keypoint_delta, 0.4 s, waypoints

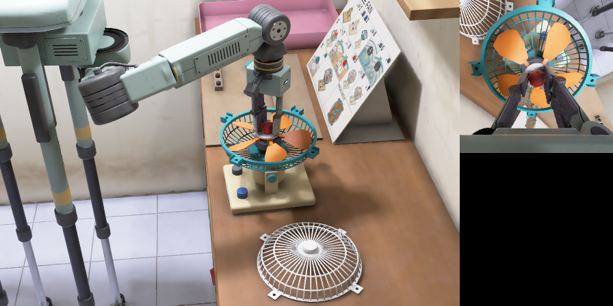R 60 892 1324, 0 100 0, -85 0 52, 29. Base. Camera 1084, -2 59 81, 100 3 0

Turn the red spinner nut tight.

R500500500509500495492500506 B500500500
